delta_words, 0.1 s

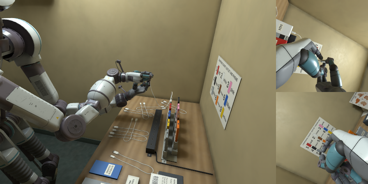R 94 350 991, 90 1 44, 44 0 -90, 2, tips 25 42 134, 27 73 135, 9 56 78. L 52 388 1002, 30 -86 -41, -93 -15 -35, 21, tips 21 -29 153, 23 -87 155, 9 -55 93. Base. Camera 718, 1 44 90, 100 -2 0

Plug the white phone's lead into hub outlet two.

R right 0 close 2t501508496i501493497m500500500 L right 2 down 1 away 1 tipaway 0 close 1t500498500i500502500 B500500500
